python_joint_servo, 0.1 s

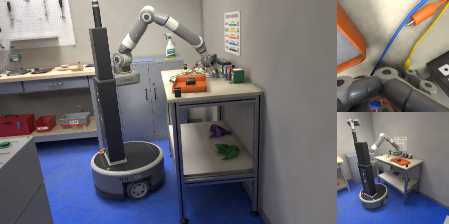R joints 54 36 28 97 -25 29 -62, 661 -338 879, 44 -11 -89, 75 60 29, 0, tips 0 4 157, 30 -53 61, 0 16 178, -30 -54 60. Torso joints 661. Base. Camera -405 -2128 1274, 33 89 -30, 93 -37 -8
arm.servo_j([0.936, 0.631, 0.491, 1.693, -0.440, 0.511, -1.091])
arm.gripper.move(0.000)
arm.move_thumb(0.000, 0.004, 0.157)
arm.move_index(0.030, -0.053, 0.061)
arm.move_middle(0.000, 0.016, 0.178)
arm.move_ring(-0.030, -0.054, 0.060)
torso.move(0.661)
base.move(0.000, 0.000, 0.000)

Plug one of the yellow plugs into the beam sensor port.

arm.servo_j([0.909, 0.636, 0.477, 1.687, -0.447, 0.513, -1.071])
arm.move_index(0.030, -0.052, 0.061)
arm.move_middle(0.000, 0.016, 0.179)
arm.move_ring(-0.030, -0.053, 0.060)
